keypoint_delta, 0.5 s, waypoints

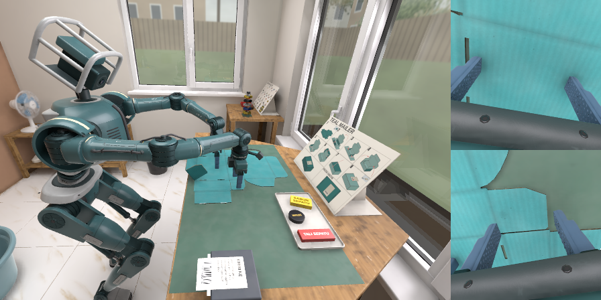R 68 513 744, -2 100 6, 17 7 -98, 70. L -29 534 947, 1 100 0, 7 0 -100, 109. Base. Camera 1329, 1 44 90, 100 -3 0

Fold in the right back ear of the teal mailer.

R503519500500500504501500495 L499516501498500495498500504 B499500500
